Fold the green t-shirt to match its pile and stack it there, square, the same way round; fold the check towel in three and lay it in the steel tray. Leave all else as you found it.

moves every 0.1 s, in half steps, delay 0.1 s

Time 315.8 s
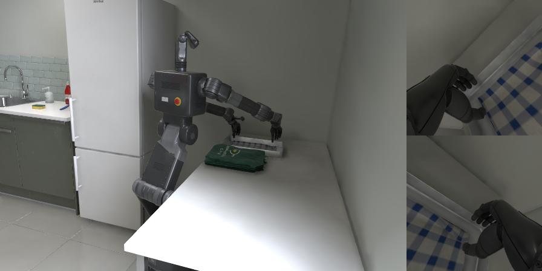C516 R635645772503600506535493593053t515513625i521580625m504580625r488581622l473582610e589578680 L569645792506599511449512415052t515487625i521419625m504420625r488419621l472417609e477583784

R489442474 L491444477e503480510
R487446472 L489448478
R489450474e512472462 L490452480
R489454474 L492456481
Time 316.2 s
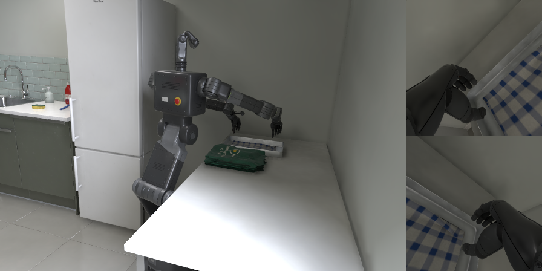C516 R634634767503600506535493593053t515513625i521580625m504580625r488581622l473582610e592573671 L568634787506599511449512415052t515487625i521419625m504420625r488419621l472417609e477579787

R490462480 L494462485
R491470484 L493470487
R494482492 L495482493
hold
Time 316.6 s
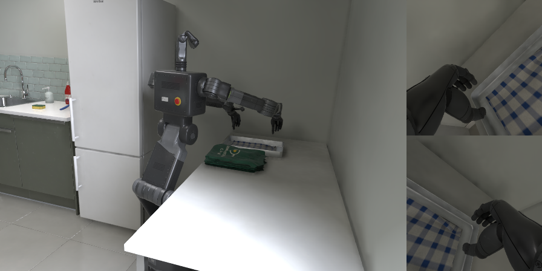C516 R632627762503600506535493593053t515513625i521580625m504580625r488581622l473582610e594569665 L567627784506599511449512415052t515487625i521419625m504420625r488419621l472417609e477577788

hold
L497498500
hold
B500499498
B498498493
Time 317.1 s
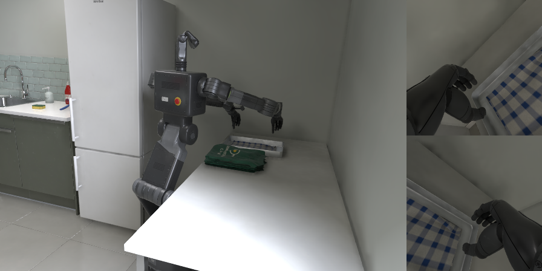C516 R632626762503600506535493593053t515513625i521580625m504580625r488581622l473582610e594569665 L567626784506599511449512415052t515487625i521419625m504420625r488419621l472417609e477577788

B496496485
B494493476
B493491467
B490489459
